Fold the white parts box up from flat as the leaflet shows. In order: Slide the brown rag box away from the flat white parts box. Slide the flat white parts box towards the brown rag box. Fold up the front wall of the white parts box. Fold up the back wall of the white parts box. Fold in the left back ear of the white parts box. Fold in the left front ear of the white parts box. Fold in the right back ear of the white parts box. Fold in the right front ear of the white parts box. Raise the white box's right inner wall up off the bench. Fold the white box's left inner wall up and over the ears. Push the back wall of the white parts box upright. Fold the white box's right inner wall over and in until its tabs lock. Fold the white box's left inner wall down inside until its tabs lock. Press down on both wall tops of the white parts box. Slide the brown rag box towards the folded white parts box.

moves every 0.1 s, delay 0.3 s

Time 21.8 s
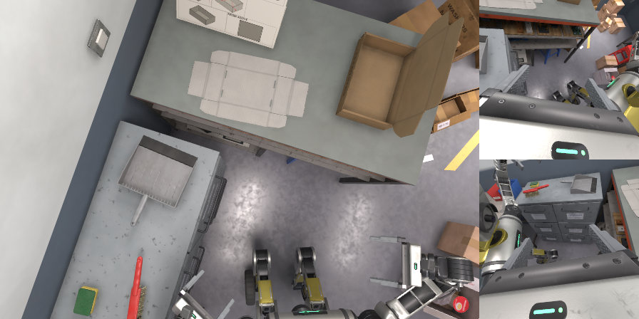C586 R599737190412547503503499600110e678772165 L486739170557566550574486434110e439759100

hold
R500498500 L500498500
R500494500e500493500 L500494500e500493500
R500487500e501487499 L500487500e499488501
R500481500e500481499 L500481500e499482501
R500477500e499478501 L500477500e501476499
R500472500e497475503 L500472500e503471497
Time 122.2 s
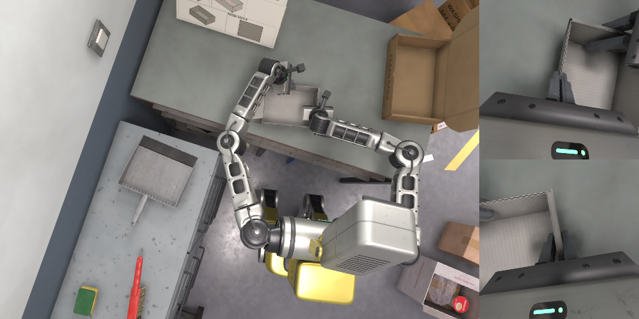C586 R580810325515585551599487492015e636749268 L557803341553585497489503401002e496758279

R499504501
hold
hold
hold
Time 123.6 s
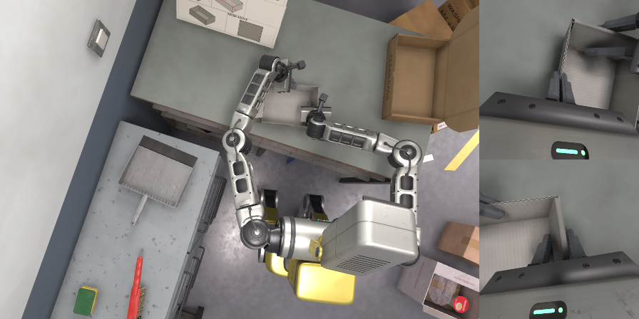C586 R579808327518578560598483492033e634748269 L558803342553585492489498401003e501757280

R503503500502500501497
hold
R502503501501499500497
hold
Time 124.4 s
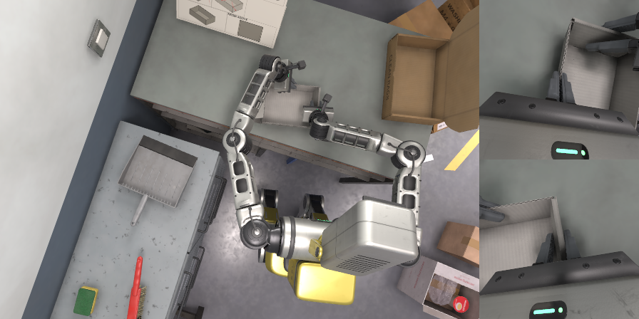C586 R580807326515578561599489490020e637748268 L558803342553585492489498401003e501756280

R500504501502499503491
R499503501502499507493
R499504501502500506494
R500504501502500503495
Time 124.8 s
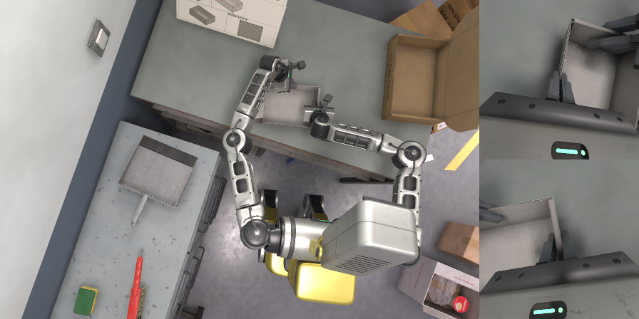C586 R580807326514578561599490490012e638748268 L558803342553585492489498401003e501756280

R501504501502500501500
hold
hold
R501507501501499498508
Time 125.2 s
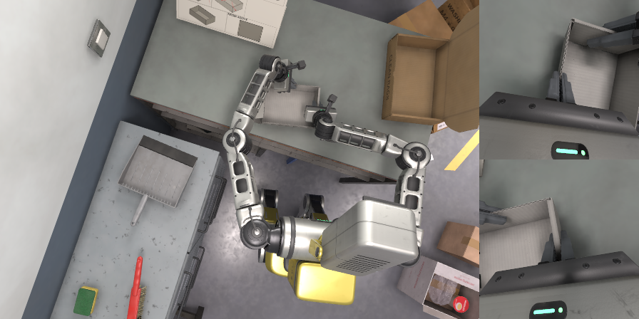C586 R580807326507578562599499490009e642749267 L558803342553585492489498401003e501756280

R501511501501499496500
R501516501501499494500
R502521501500499494508
R502526501500500496508
R502529501501500497508
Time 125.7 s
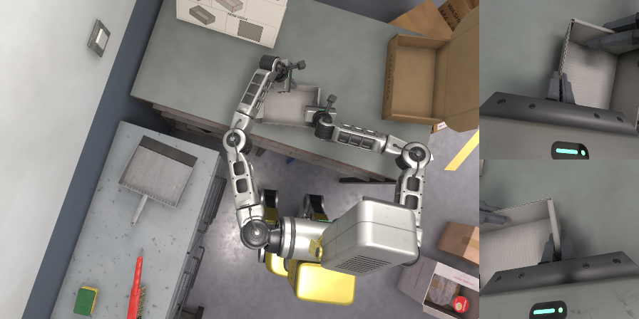C586 R580807327508578562599498490009e641749267 L558803342553585492489498401003e501756280

R502529502
R502528503504500497508
R502527503
hold
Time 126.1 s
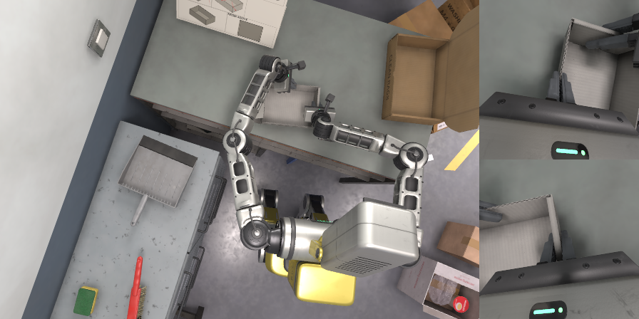C586 R580809326510580559599495491012e640750267 L558803342553585493489498401003e501757280

hold
hold
hold
hold
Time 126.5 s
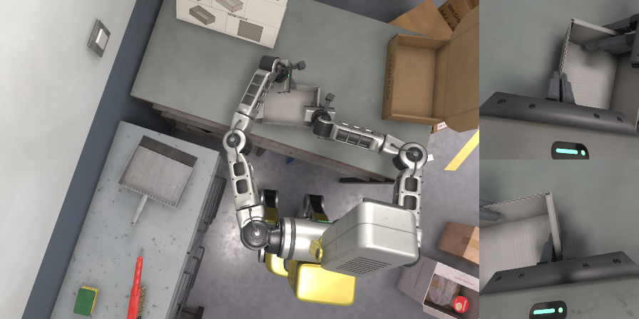C586 R580810326509581557599495491011e640750267 L558803342553585493489498401003e501757280

hold
R501518503506500497490
R501511502505500498515
R500505502504500499500
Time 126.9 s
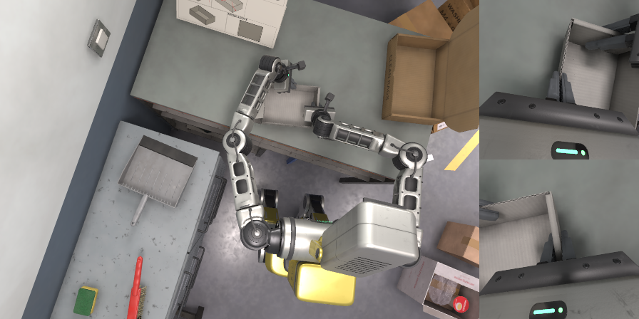C586 R580810326509582557599495491011e640750267 L558803342553585493489498401003e501757280

R499501501
R499500502
hold
hold
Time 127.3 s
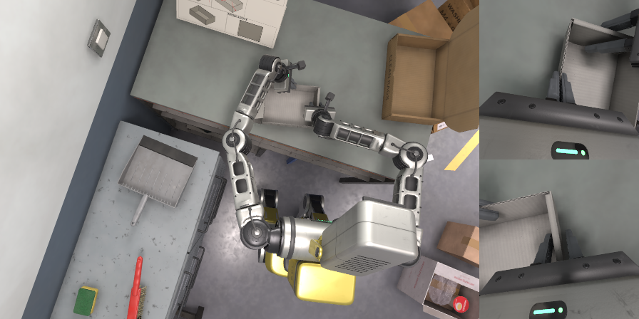C586 R580810326509583555600495491026e640750267 L558803342552585492489498401003e501757280

hold
hold
hold
R499502500502500503496 L501500501500499500527
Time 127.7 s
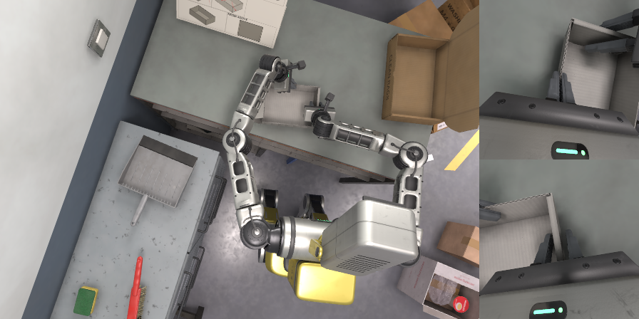C586 R580809326510581558599494491026e640750267 L558803342552585492489498401003e501757280

R499501500502500505500 L501496501501497500530
R499501500502501504496 L500486501
L496477501500499499503
R500502500501500500496 L492472501499497498500
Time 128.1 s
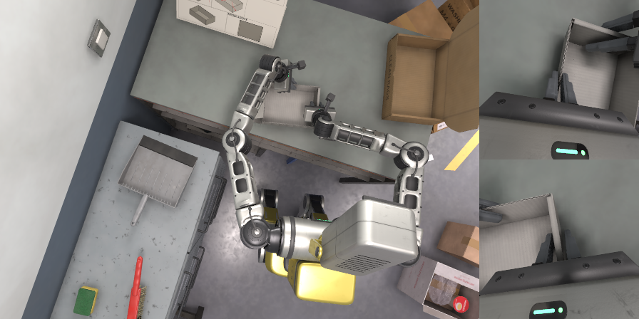C586 R580809326507581558600497491022e641750267 L558803342552585493490498401023e501757280

R500504500 L489473499497494497500
R499504500501500500496 L488479498495490495500
L487487498493486494504
R500503500501500500497 L486491497493485493500
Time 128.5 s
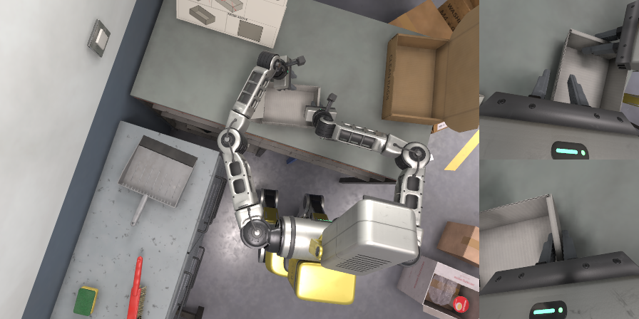C586 R580809326506581559600500490014e642750267 L556793342554584495495497400036e497753280

R500503500 L485491497493485493500
L486491497493485493500
L486492496492485493503
L485491497492484493500
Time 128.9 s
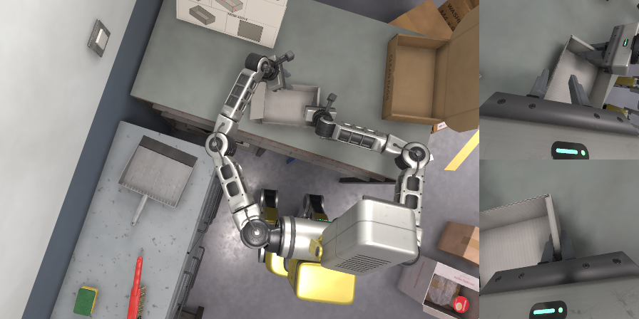C586 R580809326506581558600500490009e642750267 L550786341562578499514488402040e487753277

L485493497493484493500
L485494497493485493500
L484496497493485493504
L483497497493485493500
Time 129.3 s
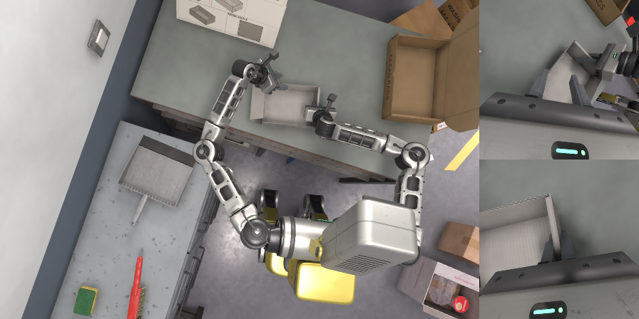C586 R580809326506581558600500490009e642750267 L543782339569572507535474410043e477755271

L483499496493485493500
L483501497493485493500
L483503497493485493504
L483505497493484493500
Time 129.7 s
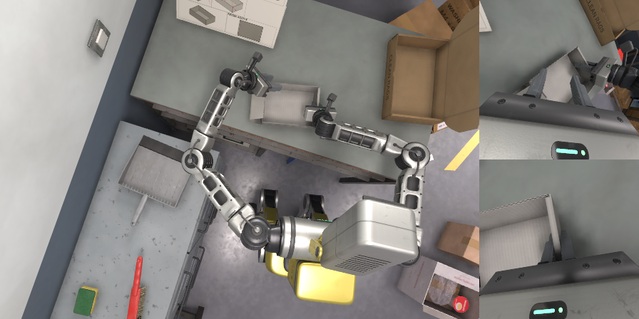C586 R580809326506581558600500490009e642750267 L536780338574565516551461424047e468757265

L484506497493484493500
L484506498493485493500
L484506498493485493503
L484507497493485493500
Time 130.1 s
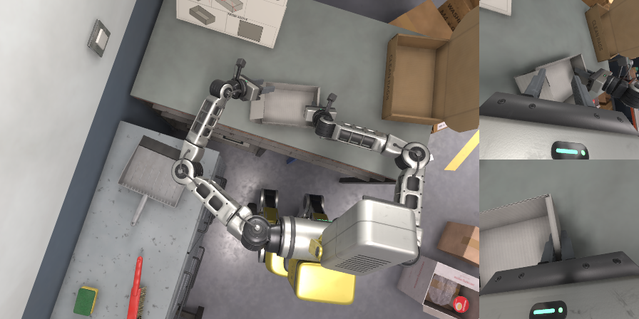C586 R580809326506581558600500490009e642750267 L529782336575559528563448442051e460758256

L484507497492485493500
L484507498492485493500
L484508498493485493504
L485509497493485494500
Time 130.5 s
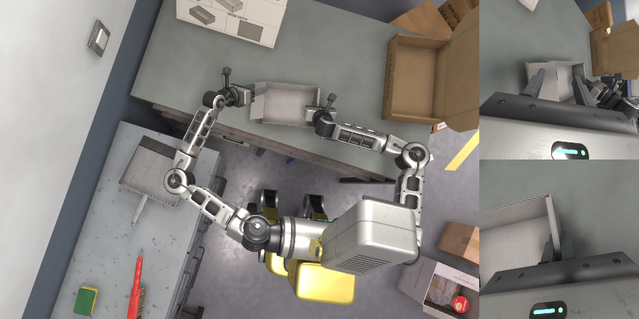C586 R580809326506581558600500490009e642750267 L522785335574555539567435464054e453758248

L488511497493485494500
L497517497495490494500
L506522497498495495500
L509517498499498497500
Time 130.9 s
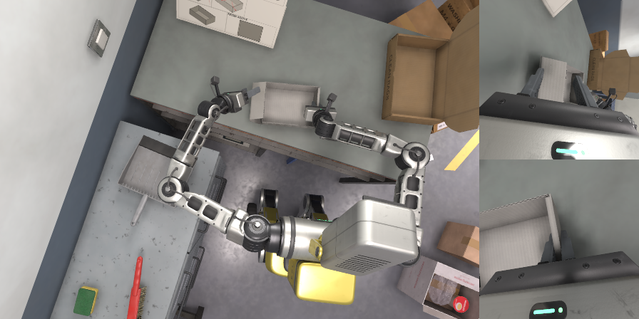C586 R580809326506581558600500490009e642750267 L515788334569553550566426487058e449756241

L507510499
hold
hold
L500500501
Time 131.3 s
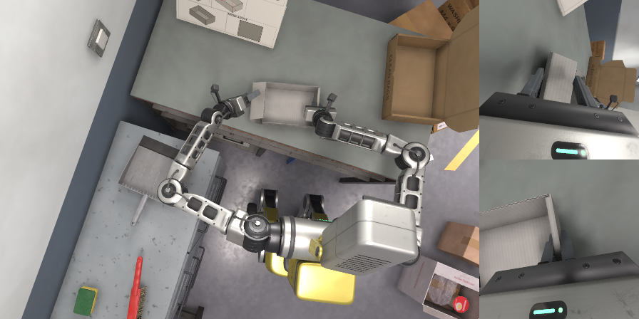C586 R580809326506581558600500490009e642750267 L517795332568550553562421495058e448757239

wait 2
L500500500500500499500
L502503499
L506509498500501500500
L511509498
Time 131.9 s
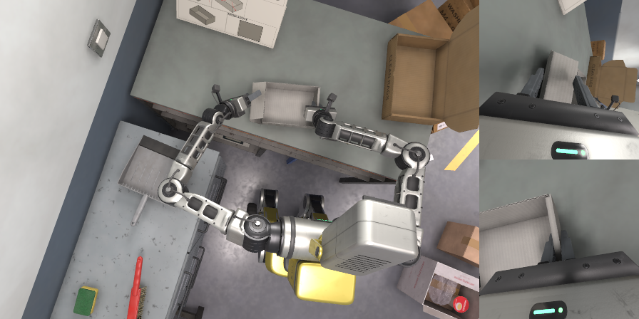C586 R580809326506581558600500490009e642750267 L518796332568550553562422495058e448758239

L513502499501500502500
L515497499501500505500
L515496498501501510500
L514497498501501514500
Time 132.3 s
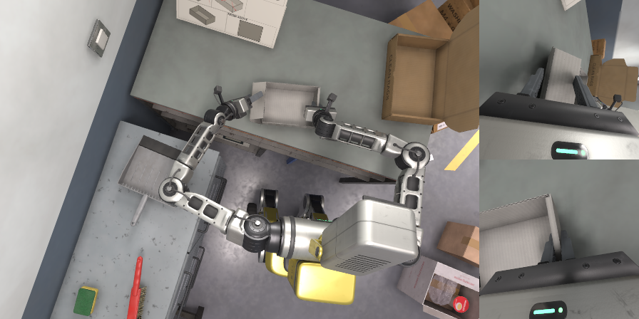C586 R580809326506581558600500490009e642750267 L520798332569550553561421495058e449759240

L513499499501500516500e506491514
L512500499501500516500
L511501499501500517500
L509502500501500516500
